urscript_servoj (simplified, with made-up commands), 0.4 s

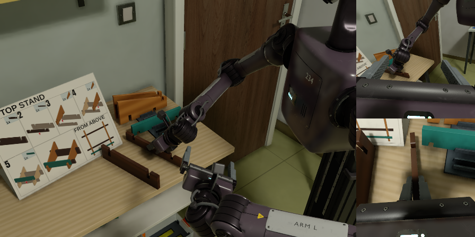R joints 30 41 -58 101 -17 -90 -67, 541 -245 39, 52 -51 -68, -70 -71 0, 12. L joints 76 71 -91 108 -24 65 -145, 410 109 279, -26 -96 -11, -90 29 -32, 110. Torso joints 740. Base. Camera 587 757 904, -12 -80 -59, -99 14 0
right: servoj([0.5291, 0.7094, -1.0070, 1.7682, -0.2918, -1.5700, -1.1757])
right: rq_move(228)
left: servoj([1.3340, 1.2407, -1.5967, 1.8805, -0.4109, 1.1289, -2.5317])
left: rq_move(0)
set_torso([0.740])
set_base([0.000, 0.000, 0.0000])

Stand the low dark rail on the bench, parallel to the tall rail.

right: servoj([0.5423, 0.7111, -1.0389, 1.7480, -0.2853, -1.5515, -1.1566])
right: rq_move(255)
set_base([0.000, 0.000, -0.0001])
